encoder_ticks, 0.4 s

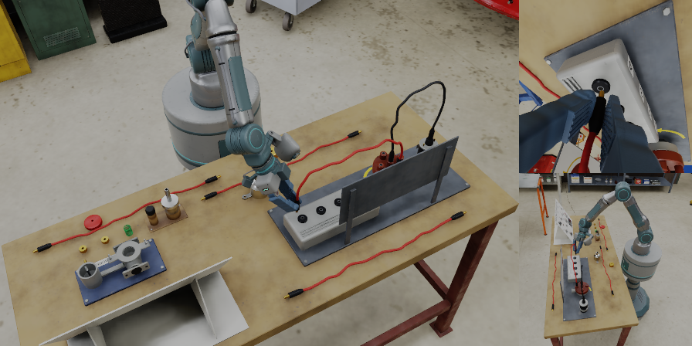R joints 18 30 113 52 33 -104, 589 -71 121, 36 33 -87, -67 74 1, 13. Torso joints 195. Base. Camera 1316 -594 1212, -59 34 -73, 55 83 -6
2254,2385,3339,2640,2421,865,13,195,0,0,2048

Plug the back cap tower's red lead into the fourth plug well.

2238,2404,3330,2680,2410,845,0,195,0,0,2048
